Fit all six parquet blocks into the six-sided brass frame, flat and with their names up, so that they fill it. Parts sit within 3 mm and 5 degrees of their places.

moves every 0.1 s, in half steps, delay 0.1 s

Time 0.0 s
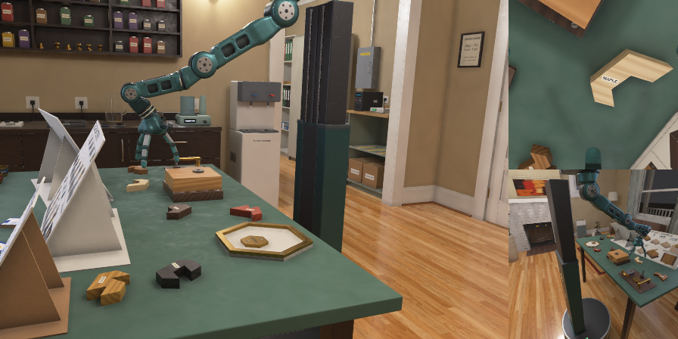C512 R411572630500600500407500462148t500416653i573542653m427542653e454489641

hold
R499498491500500503500
R493494478499500506500
R489488458499498508500
R486482443497498510500
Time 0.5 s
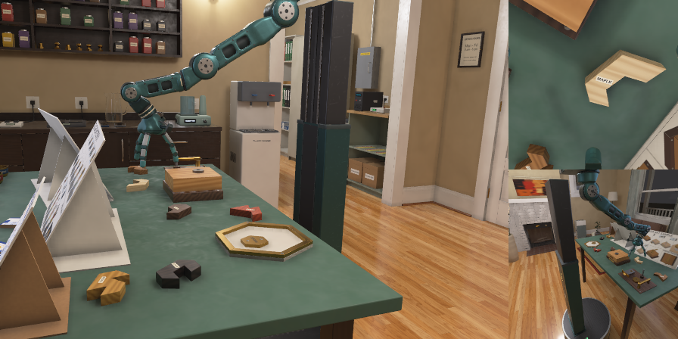C512 R410571627498600500407498462148t500416653i573542653m427542653e454490640

R487478428497498512500
R489476417496498515500
R492472404495498516500
R496470399495498516500
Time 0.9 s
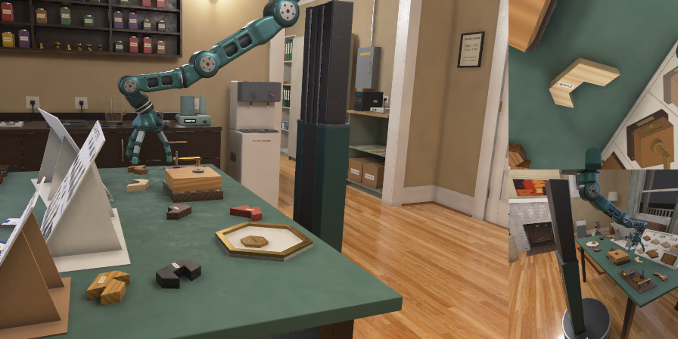C512 R408567612488599497409488461148t500416653i573542653m427542653e456489633

R500468396492500516500
R505468395492500516500
R512466397491500514500
R517466398489500513500
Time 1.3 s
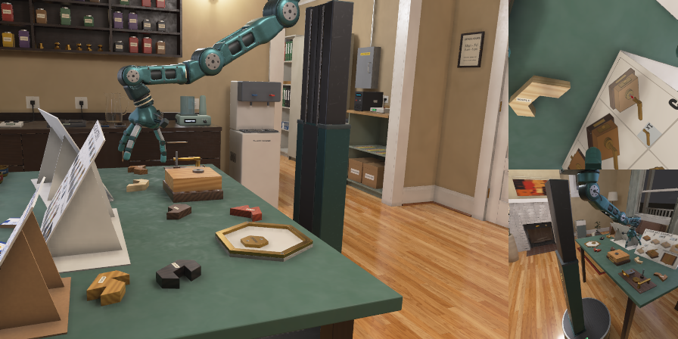C512 R408560590477597493411476462148t500416653i573542653m427542653e460487623

R526468399488500511500
R531468400488500511500
R540468402487500509500
R545470405486502508500
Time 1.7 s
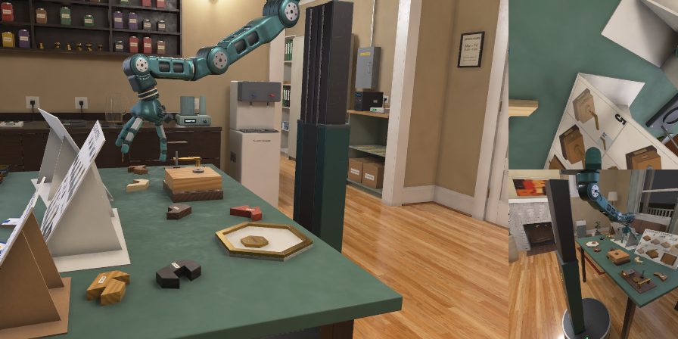C512 R413553569469594485413466464148t500416653i573542653m427542653e465486615

R553474409485504506500
R558476413486504505500
R567480419487506502500
R575482423486506501500
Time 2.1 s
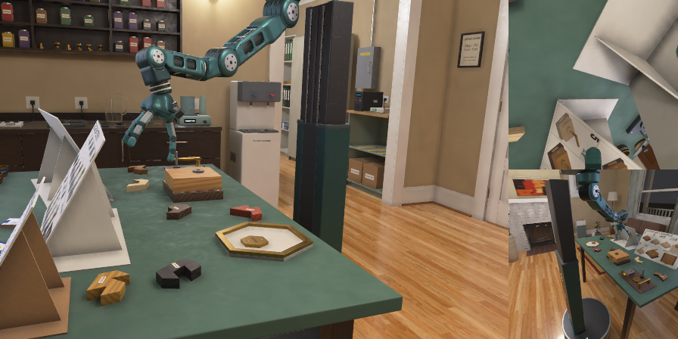C512 R424548551465591478414459470148t500416653i573542653m427542653e472488608

R585490433486508498500
R592498443486510495500
R598510461489514491500
R602522480491518487500
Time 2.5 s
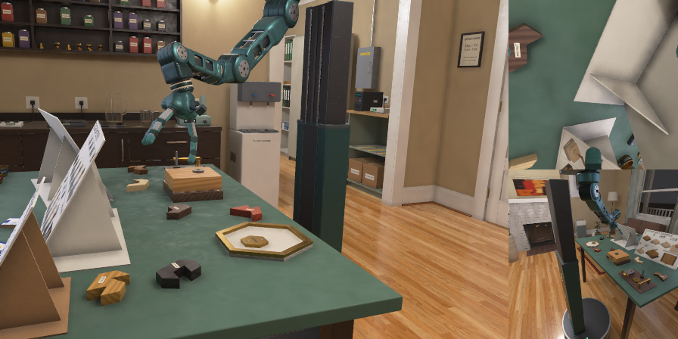C512 R442546537465589472411459480148t500416653i573542653m427542653e482492605

R600534501495520484500
R594542520499520481500
R587548541501522482500
R577550555504522482500
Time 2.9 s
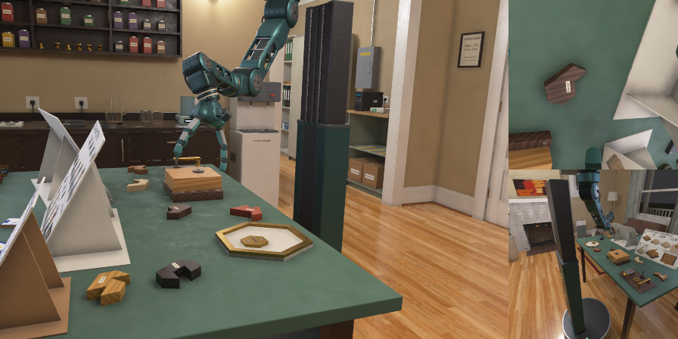C512 R462553539471592474405469494148t500416653i573542653m427542653e492503609

R572550564506520481500
R566550570507520480500
R560548575509520481500
R558544579511520482500
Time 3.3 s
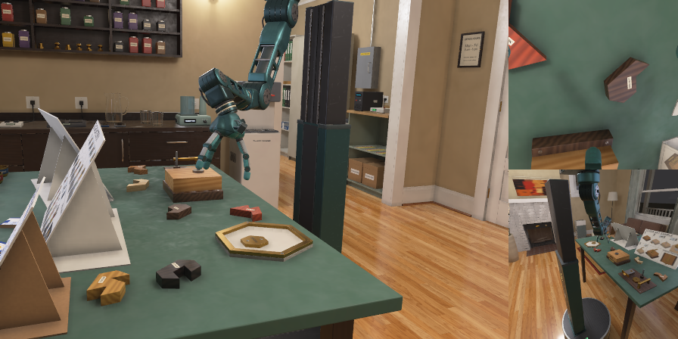C512 R477564552480596482402481508148t500416653i573542653m427542653e500514620

R557540582511520482500
R557536585511520482500
R555532581513518483500
R550526575512516486500
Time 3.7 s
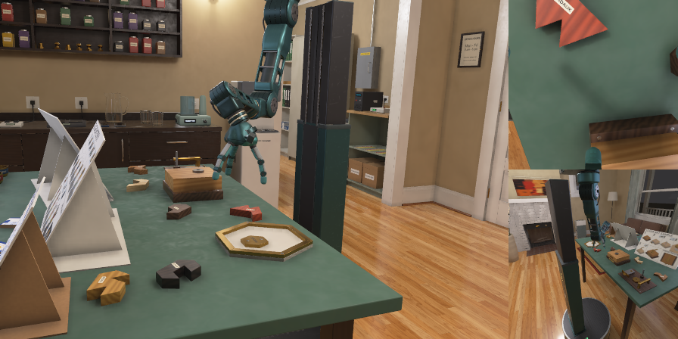C512 R489572569491599492402493521148t500416653i573542653m427542653e507521634

R543518563511514487500
R534514550507512490500
R523508535507508492500
R515506524
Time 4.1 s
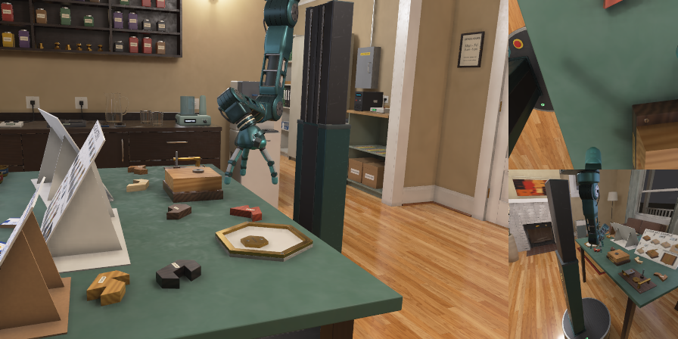C512 R498575582498600499405499530148t500416653i573542653m427542653e513525644

R508502511
R504502505500500497500
hold
R499500498
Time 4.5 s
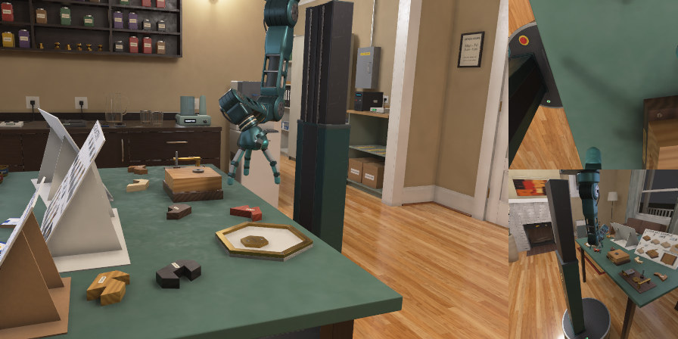C512 R499576584500600500405500531148t500416653i573542653m427542653e514525647

hold
hold
hold
B500500505
B500500514
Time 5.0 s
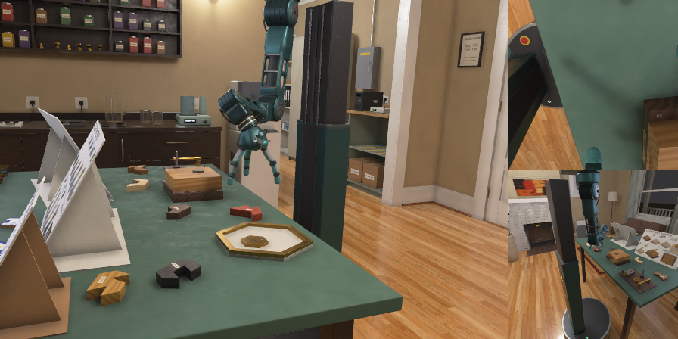C512 R499576584500600500405500530148t500416653i573542653m427542653e514525647

B500500524
B500500534
R502500499 B500500542
B500500551
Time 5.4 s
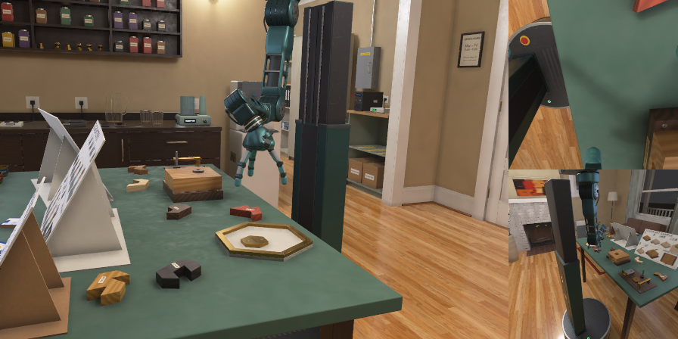C512 R505576581500600500403500523148t500416653i573542653m427542653e515525645

B500500558
B500500565
B500500571
B500500577
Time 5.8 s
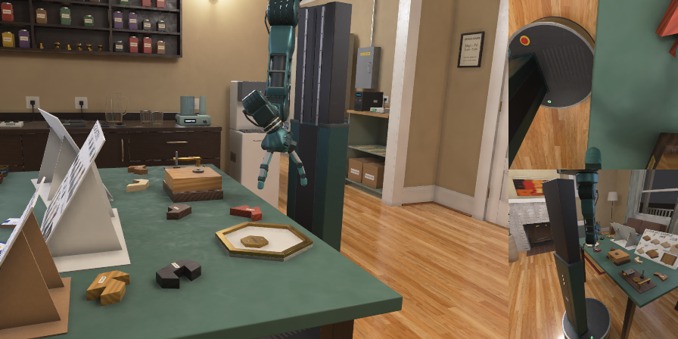C512 R521576577500600500400500507148t500416653i573542653m427542653e519525642

B500500581
R503500500 B500500584
B500500586
B500500587
